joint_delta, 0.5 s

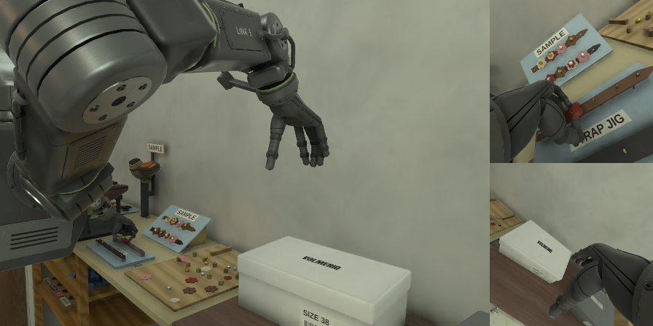R joints 36 121 -12 124 112 -64 26, 372 -371 419, 0 0 -100, 100 0 0, 81, tips 13 -10 103, 18 89 104, 3 90 105, -11 90 102, -24 88 86. L joints 83 82 -119 91 77 -16 26, 475 468 29, 1 -13 -99, -100 -7 -1, 16, tips 14 -19 91, 14 -59 91, 5 -36 61, -8 -34 54, -18 -33 49. Torso joints 758. Base. Camera -104 -767 494, 68 72 -13, 73 -68 2

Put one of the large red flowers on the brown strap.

R501500499501500500500500 L509495483496495509508499t500500501i500501499m500500499r500500500l500500500 B500500500
